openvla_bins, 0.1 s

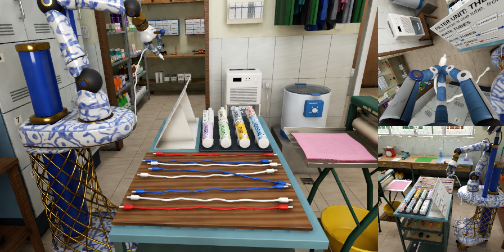R -161 -380 1308, 34 51 79, -71 69 -14, 0, tips 0 -8 148, 5 3 147, -8 6 148. Base. Camera 1345, -4 -93 -37

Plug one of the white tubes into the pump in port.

128 128 128 128 128 128 0 128 128 128 128 128 128 128 128 128 128 130 128
